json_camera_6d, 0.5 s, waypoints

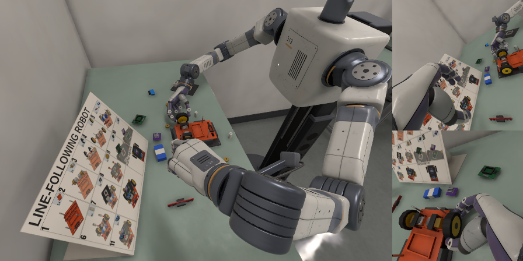R -67 -65 883, 32 94 -11, -95 32 0, 53, tips 15 13 124, 24 81 125, 6 81 125, -10 42 56, -22 42 51. L -13 84 425, -24 43 87, 55 80 -24, 65, tips 15 -7 124, 24 -87 125, 6 -87 125, -10 -40 66, -21 -39 59. Base. Camera 657, 4 -68 -73
{"right": {"position": [-0.067, -0.065, 0.883], "rotation": [-0.039, -0.102, -0.994, -0.947, 0.323, 0.005], "gripper": 0.053, "thumb": [0.015, 0.013, 0.124], "index": [0.024, 0.081, 0.125], "middle": [0.006, 0.081, 0.125], "ring": [-0.010, 0.042, 0.056], "little": [-0.022, 0.042, 0.051]}, "left": {"position": [-0.013, 0.084, 0.425], "rotation": [0.799, -0.417, 0.433, 0.550, 0.799, -0.245], "gripper": 0.065, "thumb": [0.015, -0.007, 0.124], "index": [0.024, -0.087, 0.125], "middle": [0.006, -0.087, 0.125], "ring": [-0.010, -0.040, 0.066], "little": [-0.021, -0.039, 0.059]}, "base": [0.000, 0.000, 0.000]}

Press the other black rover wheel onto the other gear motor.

{"right": {"position": [-0.065, -0.060, 0.878], "rotation": [-0.043, -0.103, -0.994, -0.947, 0.320, 0.008], "gripper": 0.038, "thumb": [0.017, 0.036, 0.120], "index": [0.023, 0.069, 0.124], "middle": [0.006, 0.070, 0.122], "ring": [-0.011, 0.042, 0.056], "little": [-0.022, 0.042, 0.051]}, "left": {"position": [-0.012, 0.084, 0.425], "rotation": [0.799, -0.417, 0.434, 0.550, 0.799, -0.245], "gripper": 0.065, "thumb": [0.015, -0.006, 0.124], "index": [0.024, -0.087, 0.126], "middle": [0.006, -0.087, 0.125], "ring": [-0.010, -0.041, 0.065], "little": [-0.021, -0.039, 0.059]}, "base": [0.000, 0.000, 0.000]}
